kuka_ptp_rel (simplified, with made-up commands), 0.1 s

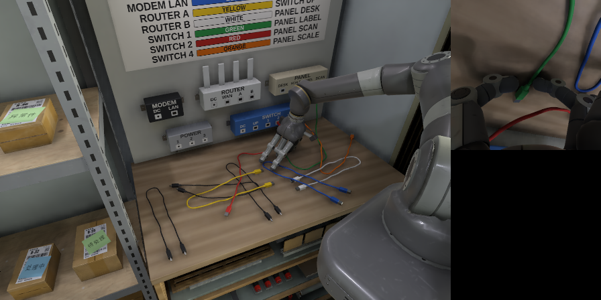R joints 67 85 65 84 -98 67 -103, 642 -270 5, 13 6 -99, -16 99 4, 21, tips 0 -23 158, 30 125 157, 0 21 160, -30 120 161. Torso joints 885. Base. Camera 2 438 711, 68 -44 -59, -56 -82 -4

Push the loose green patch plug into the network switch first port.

PTP_REL {A1 -0.09, A2 0.07, A3 -0.03, A4 -0.26, A5 0.07, A6 0.01, A7 -0.19}
GRIP(19.9)
